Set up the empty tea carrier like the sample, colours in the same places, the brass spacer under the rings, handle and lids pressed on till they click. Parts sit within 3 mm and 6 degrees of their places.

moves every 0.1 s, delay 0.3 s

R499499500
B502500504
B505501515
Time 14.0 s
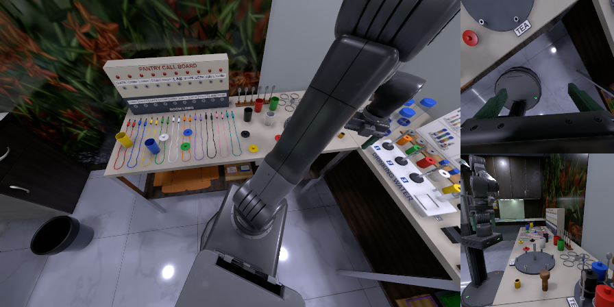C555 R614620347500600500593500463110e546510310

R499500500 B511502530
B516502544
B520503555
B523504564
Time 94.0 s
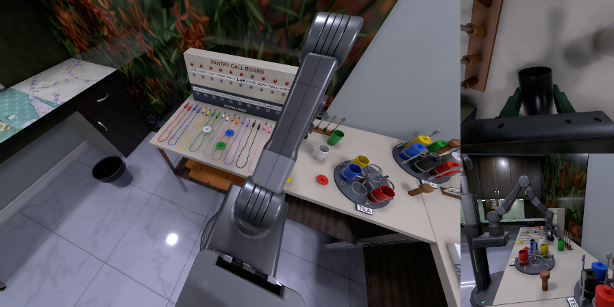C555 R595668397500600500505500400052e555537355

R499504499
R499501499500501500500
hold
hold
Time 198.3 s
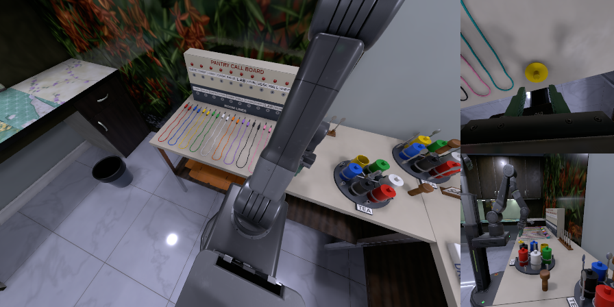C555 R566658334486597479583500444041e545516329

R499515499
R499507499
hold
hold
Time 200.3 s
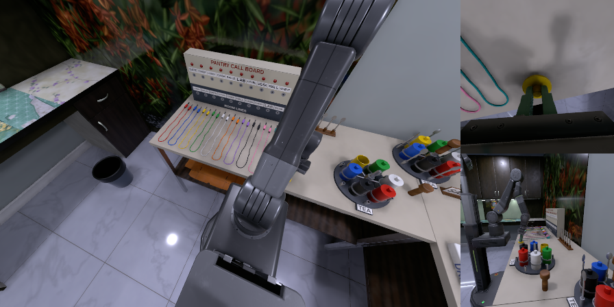C555 R566670334486597479583500444014e552524341

R537472505
R547477507
R553482508
R554484508
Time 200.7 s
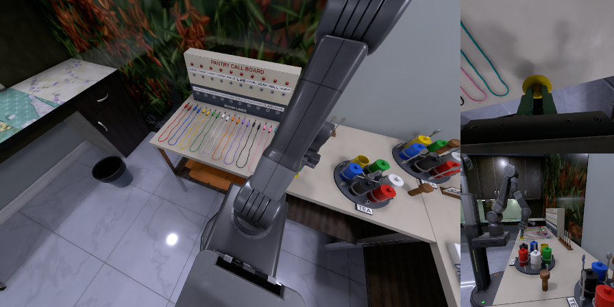C555 R573657335486597479583500445014e548517330

R554485508
R553485508
R553485507
R553484508
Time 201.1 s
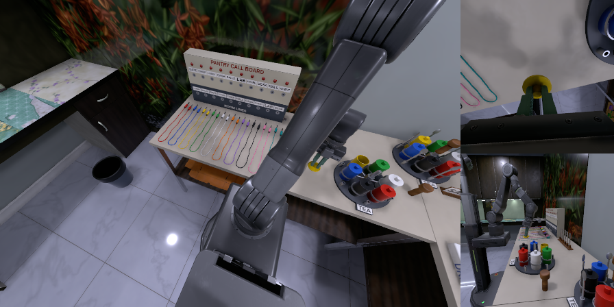C555 R596650339486597479583500444014e555518325

R553484508
R553485508
R553485507
R552486507
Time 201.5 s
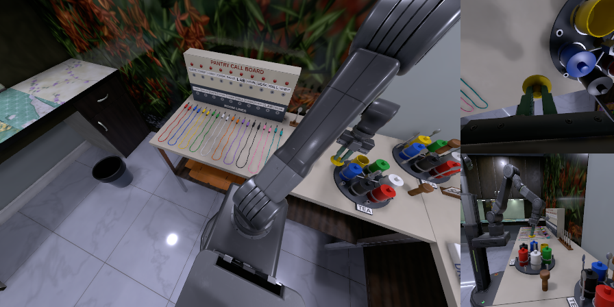C555 R620643342486597479583500444014e565522325

R548491507
R542499506
R527508504
R513512502
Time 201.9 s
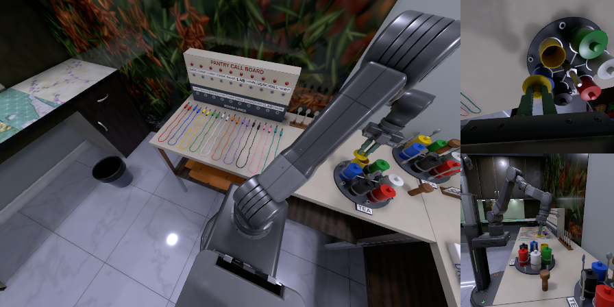C555 R643637346486597479583500444014e577531327

R504508500
hold
R498500499
hold
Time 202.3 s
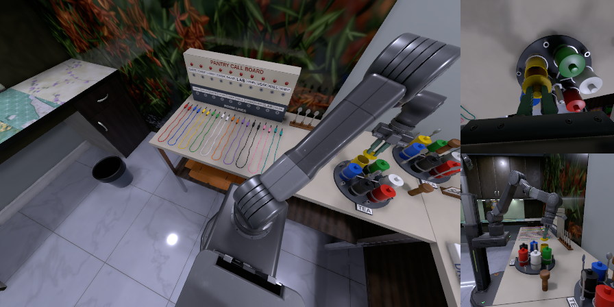C555 R654641347486597479583500445014e586539330

hold
hold
R498498500
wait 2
R498499499
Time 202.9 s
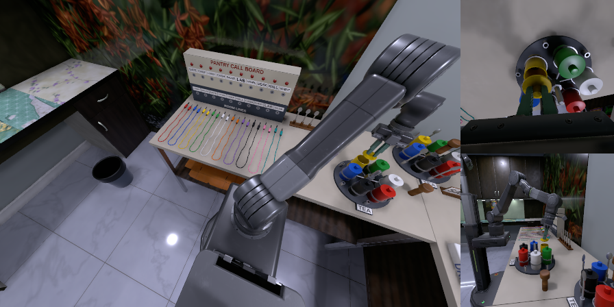C555 R654641347486597479583500445014e586540330

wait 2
R498509500
R498519501
R499520501
R499515500
